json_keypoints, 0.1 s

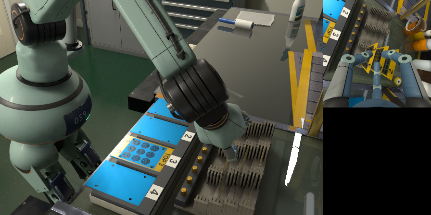R 570 -149 998, 19 60 -78, 98 -18 11, 25, tips 0 -20 147, 18 10 147, -18 10 146. Base. Camera 613 -677 1428, -29 77 -57, 93 36 1
{"arm": {"points": [546.9, -220.7, 1091.3, 548.0, -145.0, 995.6, 592.0, -152.9, 1000.4], "thumb": [0.0, -20.4, 146.9], "index": [17.7, 10.2, 146.6], "middle": [-18.0, 10.3, 146.3]}, "base": [0.0, 0.0, 0.000]}

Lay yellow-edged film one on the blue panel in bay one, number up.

{"arm": {"points": [551.0, -219.3, 1089.1, 551.2, -146.7, 990.9, 595.7, -153.3, 996.6], "thumb": [0.0, -21.0, 146.7], "index": [17.4, 10.3, 146.5], "middle": [-17.7, 10.4, 146.3]}, "base": [-0.1, 0.0, 0.000]}
